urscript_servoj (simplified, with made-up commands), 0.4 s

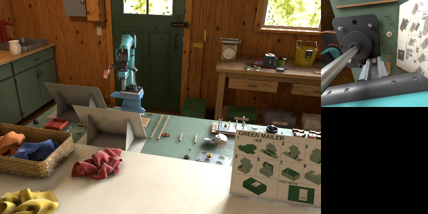R joints -15 -4 96 0 87 97, 604 142 282, 0 0 -100, 99 14 0, 17. Base. Camera 2323 780 967, -89 -20 -41, -22 97 2
servoj([-0.2563, -0.0619, 1.6759, -0.0014, 1.5209, 1.6903])
rq_move(216)
set_base([0.000, 0.000, 0.0000])

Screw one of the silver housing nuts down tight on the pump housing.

servoj([-0.2578, -0.0542, 1.6668, 0.0006, 1.5264, 0.7183])
